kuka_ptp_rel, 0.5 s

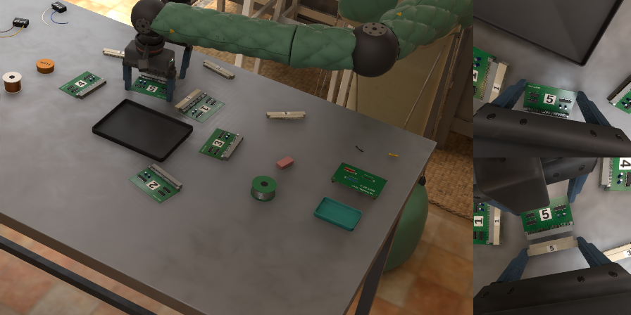R joints 96 71 -108 124 -111 62 -137, 685 -357 20, 36 10 -93, 26 -97 0, 94. L joints 85 -7 -92 68 87 -86 -91, 774 -334 12, -3 -1 -100, 26 -97 0, 99. Torso joints 606. Camera 2033 610 1153, -67 -36 -65, -54 83 10

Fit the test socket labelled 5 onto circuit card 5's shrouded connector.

R: PTP_REL {A1 -0.06, A2 0.10, A3 -0.02, A4 0.05, A5 0.00, A6 -0.07, A7 -0.03}
R: GRIP(79.8)
L: GRIP(79.9)
